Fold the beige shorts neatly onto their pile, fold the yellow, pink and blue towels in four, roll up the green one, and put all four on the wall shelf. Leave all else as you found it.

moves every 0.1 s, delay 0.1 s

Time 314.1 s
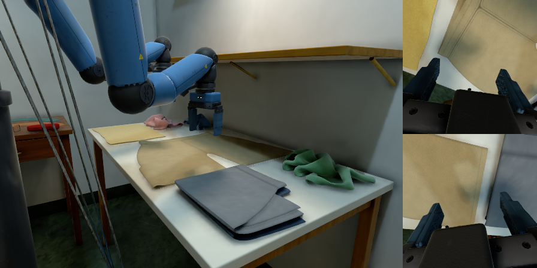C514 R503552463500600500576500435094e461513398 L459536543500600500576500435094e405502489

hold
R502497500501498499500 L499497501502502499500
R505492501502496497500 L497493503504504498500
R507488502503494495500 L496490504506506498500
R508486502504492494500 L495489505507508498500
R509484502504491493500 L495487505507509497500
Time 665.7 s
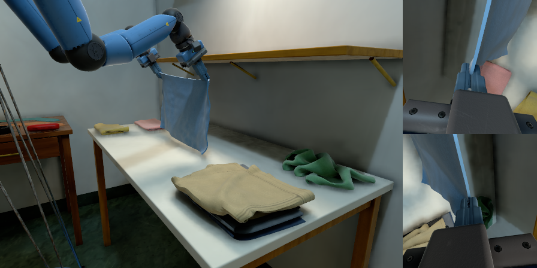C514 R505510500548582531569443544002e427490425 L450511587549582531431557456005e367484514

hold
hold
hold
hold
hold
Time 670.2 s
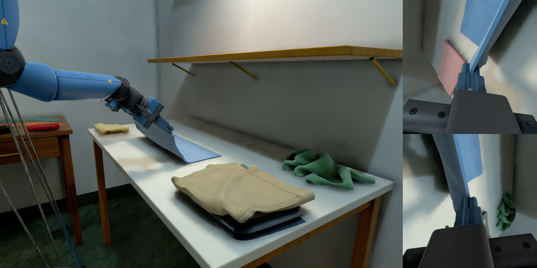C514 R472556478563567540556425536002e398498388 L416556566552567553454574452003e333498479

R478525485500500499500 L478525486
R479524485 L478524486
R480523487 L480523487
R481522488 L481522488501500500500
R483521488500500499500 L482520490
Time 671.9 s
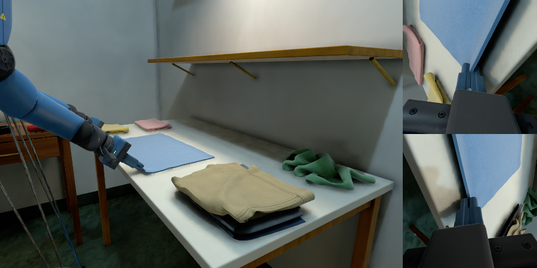C514 R448583464565564541554424535002e399496378 L393584552553565555455576453003e325497468

R500494499500500500518 L500494500500500499517
R500494500 L500494500
R500495501500501500526 L500495500501500500519
R500496501 L500497500
L500498500500500500500
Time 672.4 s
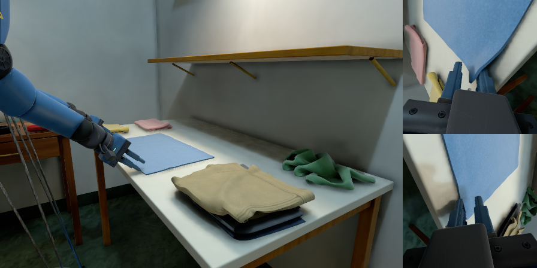C514 R448581463565565540555424535025e399496376 L393581552553564555456577454028e324497466

R500499500
hold
R499499499 L499499498
R498498498500500501500 L497498497499500501500
R495496497500500502500 L495496495498500502500
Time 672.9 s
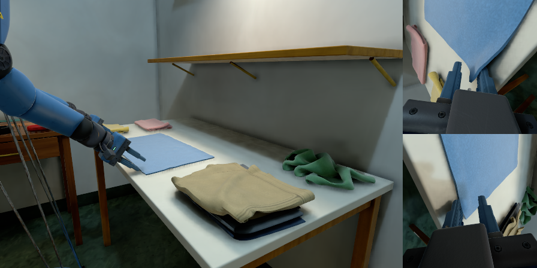C514 R448580464565565540555424535028e399496376 L393581552553564555456577454028e324497466

R493494495500501502500 L493493494
R492493494500501502500 L491491492499500501500
R492492495500501503503 L491490491498500502503
R493492496500501503500 L494490492498499502500
R495492497501502503505 L497491494497499501504
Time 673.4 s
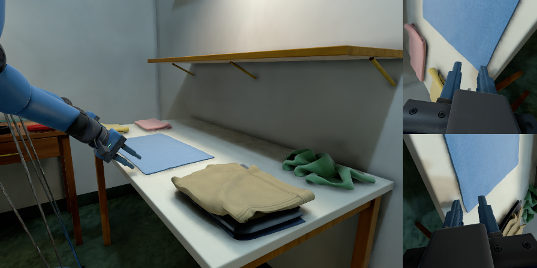C514 R444577461562567539558426534028e399495371 L389577548551568553453574451028e320495460

R499492500502505506500 L500492495494496501500
R502493503502507509506 L501494495491493501503
R505493506502508511500 L503495495489491501500
R507492508503509511500 L504494495489491501500
R508492509503509511500 L504493494490491501500
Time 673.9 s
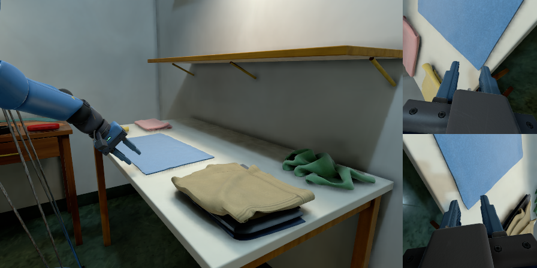C514 R444573462557574536571434525035e397494370 L388573545545575548457565438035e317495459

R510492511503509511505 L505494492489491501504
R512492513503509511500 L506495492489491501500
R512492514503509511500 L507495492489491500500
R513492515503509511500 L507495491489491500500
R513492515502509511504 L507496490489492501505
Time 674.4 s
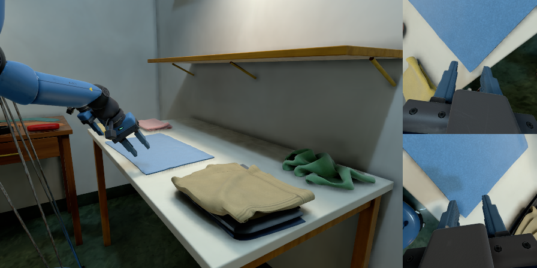C514 R450569468546583532586450508040e395496378 L391570541536585539469550419039e317495463

R512493515502508511500 L508496491489492501500
R512494516503508510500 L508496491489491501500
R512494515502509509500 L507498491491491501500
R511494514501510508503 L508499491492491501503
R510495514501510507500 L508498492493490502500
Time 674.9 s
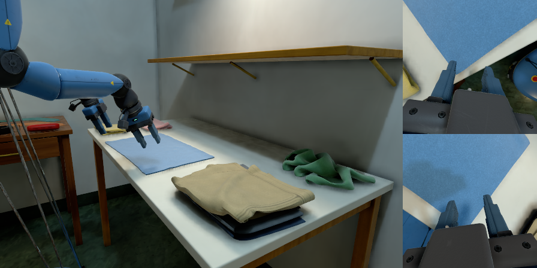C514 R457565476534589529594468491044e399498390 L395568535528592527483533407044e320497468

R510495515501510506500 L508498492494490502500
R511495516500510506500 L508499492495490502500
R511495518500510506500 L508499491495489502500
R510495519500510505500 L509499491495489502500
R510495519500510505504 L510498492495490502503
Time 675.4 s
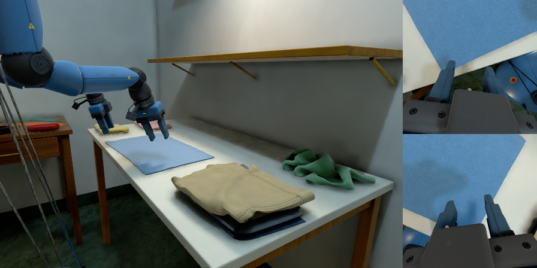C514 R463563485528593524594480472047e406498402 L399567531520596522501522402047e324498472

R510495519500510505500 L510498491495490503500
R510495520500510506500 L510499491495490503504
R509496521500510506500 L510499491495490502500
R509496521500510505506 L511499490495490502505
R509496522500510505500 L512499490495490502500
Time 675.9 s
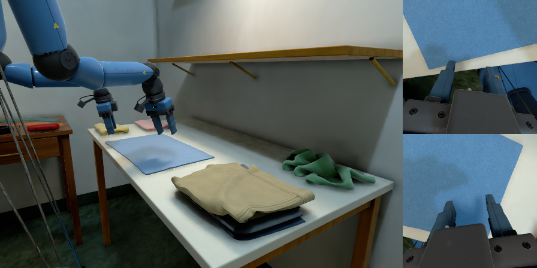C514 R468560496522596520588489454051e414495416 L405566526512598516519514403047e329498477

R509495523500510506500 L512499490495489502507
R509496524501510506500 L512499490494489502500
R509497525501510505500 L512499490494490502504
R510497525500510505500 L513499490495490502500
R510497526500510506503 L513500489495490502500
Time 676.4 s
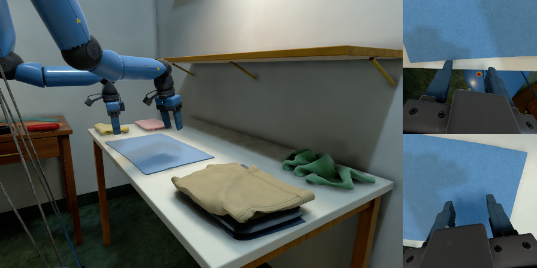C514 R473559509516597517578498438053e424489431 L412566520505600508538505408055e337498481

R509497526500510506500 L514499489495490502500
R508497525500509505500 L513499490495490502500
R505498516501505503500 L508500494
L503499498499498500500
hold
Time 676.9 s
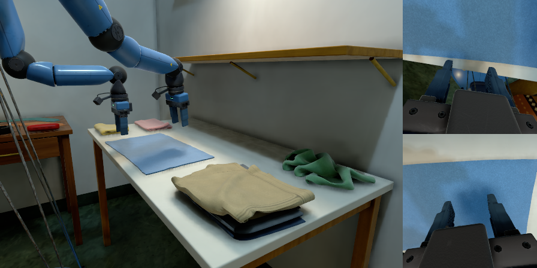C514 R478558522509599515567505426056e433476447 L418566515501600501553500415055e345497484

L499499499
hold
hold
hold
hold
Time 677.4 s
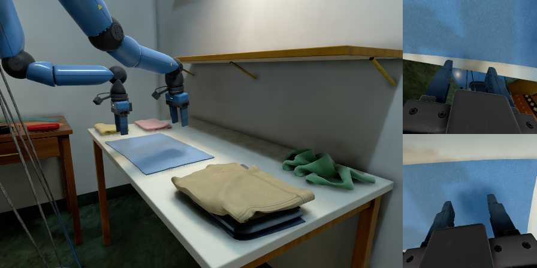C514 R478557521509598515567505426056e433477447 L418566515501600500554500416055e345497484

hold
R500499499
R500499498500501500500 B500500501
R501499498 L501500499500501500500 B500499503
R502500497 L501500498 B501498504
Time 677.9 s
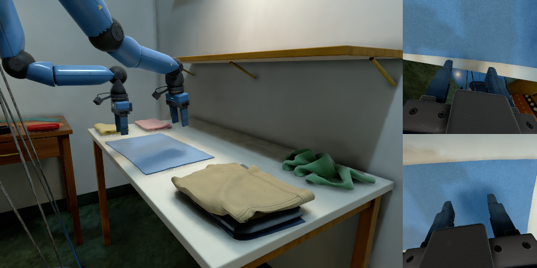C514 R478557521509598515567505426056e433477447 L418566515501600500554500416055e345497484

R502500496500501500500 L502500498500501500500 B501498505
R503500495500502500500 L503500498500501500500 B501498506
R503500494 L503499497500502500500 B501498508
R503500493500502500500 L503499497500502500500 B501497509
R503500492500502500500 L503499497500502500500 B501497511
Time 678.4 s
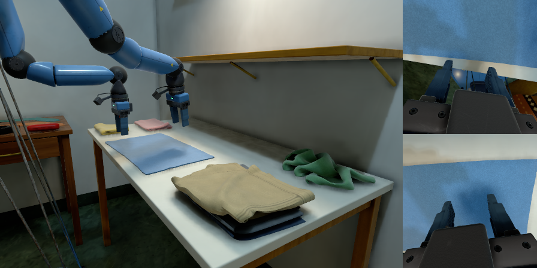C514 R478558521509598515567505426056e433478446 L418566515501600500553500415055e345497483

R504499491500502500500 L504500496500502500500 B501497512
R505500490500503500500 L504500496500503500500 B502496513
R506500490500503500500 L505500496500503500500 B502496513
R506500489500503500500 L505500495500503500500 B502496515
R506500488500503500500 L506500495500503500500 B502495516
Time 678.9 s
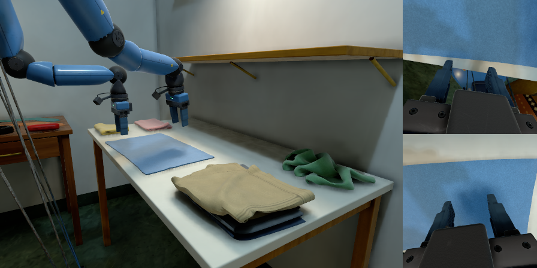C514 R478558521509598515567505426056e434481445 L418566515501600500553500415055e346497482

R506499488500504500500 L505499494500503500500 B503494517
R507500486499504500500 L506499494500504500500 B503494518
R507500486500504500500 L506500494500504500500 B502495519
R507500485500504500500 L507500494500504500500 B502494519
R507500484500504499500 L507499493500504500500 B503494520
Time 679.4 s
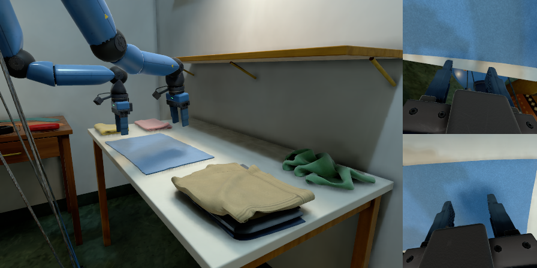C514 R478558521509598515567505426056e435484444 L418566515500600501553500415055e346497480

R508499484500504499500 L507499493500504500500 B503494522
R508500484500504500500 L507500493500504500500 B503494522
R508500484500504500500 L507500493500505500500 B503493522
R509500483500505500500 L508500492500505500500 B503493523
R509500482499505500500 L508500492500505500500 B503493524
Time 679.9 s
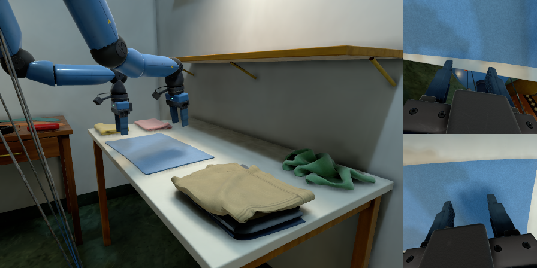C514 R478557521509598515567505426056e436488442 L418566515500600501553500415055e348496478

R509500482499505500500 L508500492500505499500 B503492524
R509500482500505500500 L508499493500505499500 B504492524
R509500482500505500500 L508499493500505500500 B504493524
R509500482500505500500 L508500492500505500500 B503493524
R509500482500505500500 L508500492499505500500 B503492524
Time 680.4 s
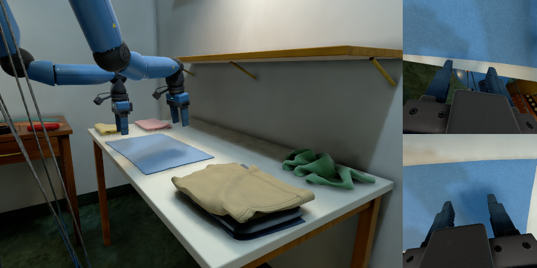C514 R479557521509598515567505426056e438491441 L419566515501600501553500415055e349496476

R508500481500505500500 L507499492499504500500 B504492525
R509500482500505500500 L508500491500504500500 B504493525
R509500482500505500500 L508500492500505500500 B503493525
R509500482500505500500 L508500493500505500500 B503493524
R508500482499505500500 L508499492500505500500 B503493524
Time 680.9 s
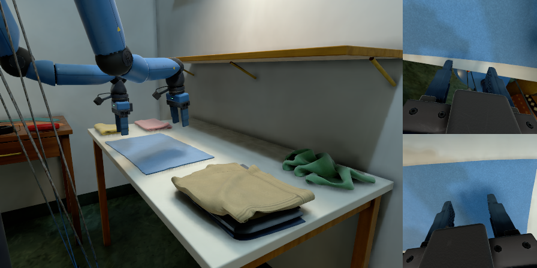C514 R479557521509598515567505426056e440494440 L419566515501600500553500415055e351495474

R508499483500504500500 L508499492500505500500 B503493523
R509500483500504500500 L507500493500505500500 B503493523
R509500483500505499500 L507500493500505500500 B503493523
R508500483500505499500 L507500493500504500500 B503493522
R507500484500504500500 L507500493500504500500 B503493521
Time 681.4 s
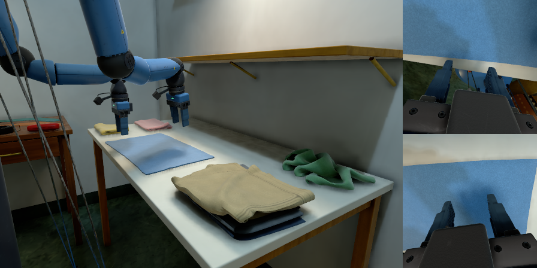C514 R479557521509598515567505426056e441496439 L419566515501600501553500415055e352495471

R508500485500504500500 L507500493500504500500 B503494521
R507500485500504500500 L507499493500504500500 B503494521
R507500486499504500500 L506499494500504499500 B503494519
R507500486499504500500 L506500494500504499500 B503494518
R506499487500504500500 L506500494500503500500 B502495518
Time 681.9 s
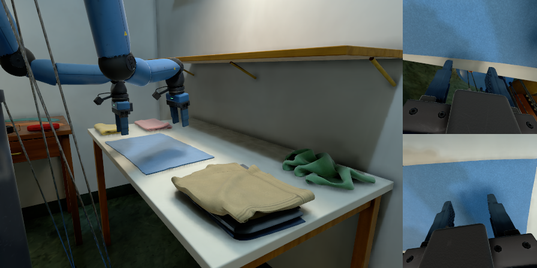C514 R479558521509599515567505426056e443497438 L419566515501600501553500415055e354495469

R506500488500503500500 L506499495500503500500 B502495517
R506500489500503500500 L505499495500503500500 B502495515
R505499489500503500500 L504500495500503500500 B502496514
R505500490500503500500 L504500496500503500500 B502496514
R504500491 L504500496500503500500 B502496513
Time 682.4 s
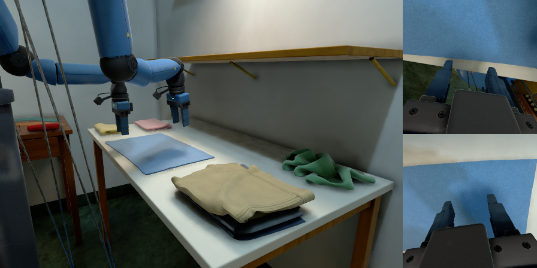C514 R479557521509598515567505426056e443498438 L419566515501600501553500415055e355495468

R504500492500502500500 L504500497 B501497511
R504500492500502500500 L503500497500502500500 B501497509
R503499493500502500500 L502500497 B501497508
R502499495 L502500497500501500500 B501498508
R502500496500501500500 L502499498500501500500 B501499506
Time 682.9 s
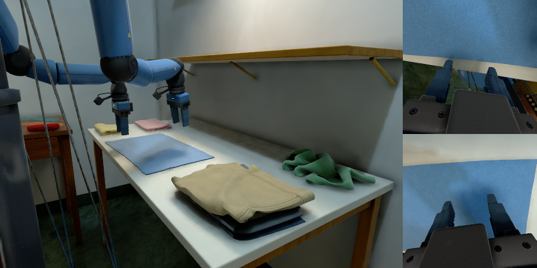C514 R479557521509598515567505426056e444498438 L419566515501600501553500415055e356494467

R501500497 L501499499 B501498505
R501500498500501499500 L501500499499501500500
R501500498 B500499502
hold
hold
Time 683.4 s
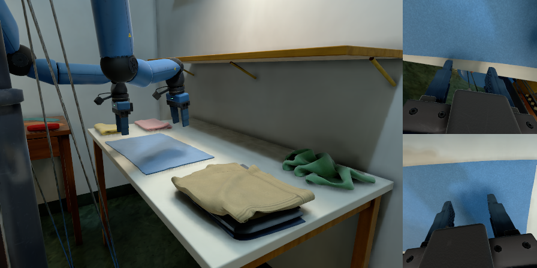C514 R479558521510598515567505426056e444498438 L419566515501600500553500415055e356494467

hold
hold
R498504510499501501500 L502503498
R497509520498502502500 L504506495500499500500
R496512527497502502500 L506509493500498500500
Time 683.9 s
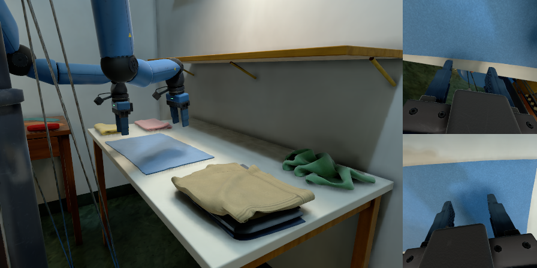C514 R478558522509599514566505425056e444498439 L419567514501600500553500415055e356494466

R495514528497502502500 L506510493500498500500
R495516528497502502500 L506511493500498500500
R495518526496503503500 L505512493500498500500
R496519523496503503500 L505513493500498500500
R497520518497503503500 L504514494500498500500
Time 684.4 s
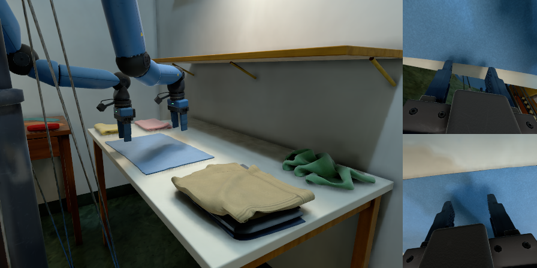C514 R476567537505600507563502422056e450494458 L422572511500600500556500417055e358494466

R498520512497503503500 L503514495500498500500
R499519508497502502500 L503513495
R500518505498501501500 L502512496
R500517503499501501500 L501511497
R500516501499501501500 L501510498
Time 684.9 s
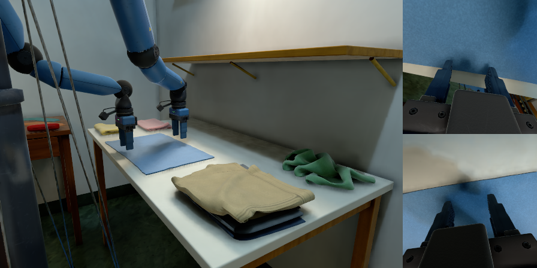C514 R475578544501600501559500419056e454487473 L424580508500600500558500419055e361493467

R500513501 L501509499
R500507500
L500501500
hold
hold
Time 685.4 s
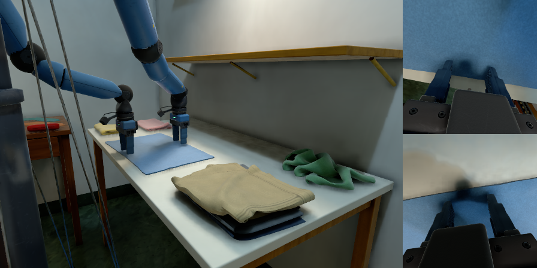C514 R475584544500600500558500419056e455484478 L424584508500600500558500419055e363492468

hold
R500501500 L500501500
R500503501 L500503500
R500503501 L500504500
R500503500 L500504500
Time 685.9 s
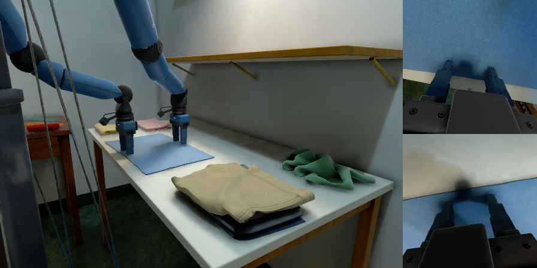C514 R475584544500600500558500419056e456484479 L424585507500600500558500419055e363492468

R500503499 L500504500
R500503500 L500503500
R500503500 L500504499
R500503500 L499504499
R500504500 L499504500
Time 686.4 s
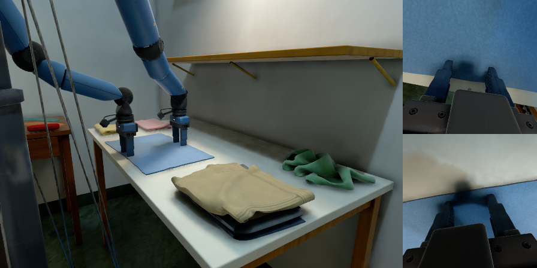C514 R475586544500600500559500419056e456482481 L424586508500600500558500419055e364491469

R500504500500500501491 L499504500500500500492
hold
hold
R500504500499500500500 L499503499499500501500
hold
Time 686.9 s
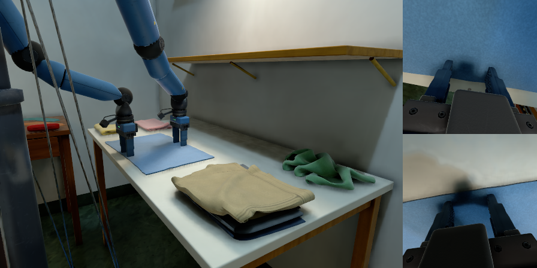C514 R475586544500600500558500419055e457481482 L424586508501600501558500419053e364491469

R500503499 L499504500
R500503499500500500494 L499504500500500500493
hold
L499503499
hold
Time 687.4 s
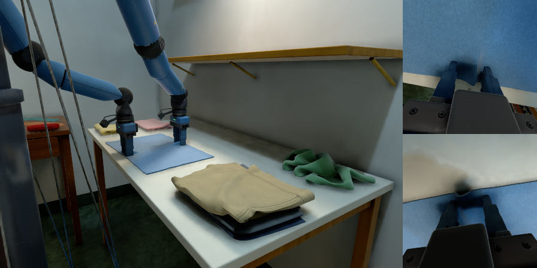C514 R475586544500600500559500419041e457481482 L424586508501600501558500419041e364491469

R500504499500500500492 L499503500499500501493
hold
R500503498
L499504500500500500500
R500504498499500500493 L499503500500500500492
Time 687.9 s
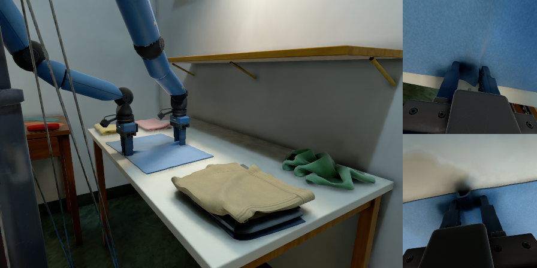C514 R475586544500600501559500419034e457481482 L424586508500600500558500419034e365491469

hold
hold
hold
R499504499500500501492 L499503499500500500493
hold
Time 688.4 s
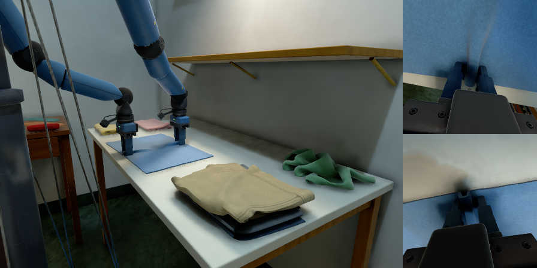C514 R475586544500600500559500419020e457481482 L425586508500600500558500419020e365491469

R500504498
L499504500
R500504498499500500493 L499504500499500501493
hold
R500504498499500500493 L499503499500500500493
R500504498500500500493 L499503499500500500493
